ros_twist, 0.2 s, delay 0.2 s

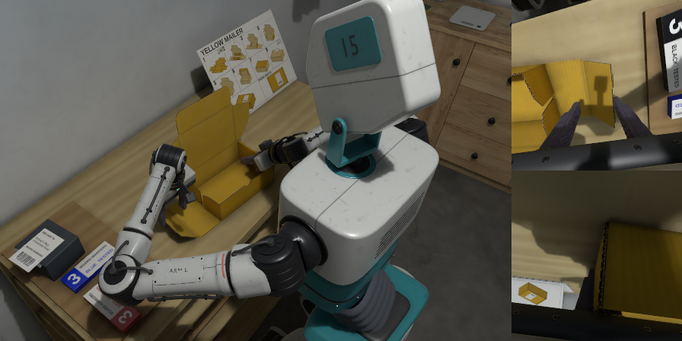R 521 -158 23, 76 -1 -65, 1 100 0, 9. L 488 180 67, 21 -3 -98, -2 100 -4, 67. Base. Camera -229 599 1025, 49 -52 -70, -73 -69 0

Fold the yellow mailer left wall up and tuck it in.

right_twist: {linear: {x: 0.000, y: -0.006, z: 0.004}, angular: {x: 0.00, y: 0.00, z: 0.00}}
right_gripper: {position: 0.000}
left_twist: {linear: {x: 0.000, y: -0.061, z: 0.027}, angular: {x: -0.03, y: -0.08, z: -0.07}}
left_gripper: {position: 0.066}
cmd_vel: {linear: {x: 0.000, y: 0.000}, angular: {z: 0.00}}
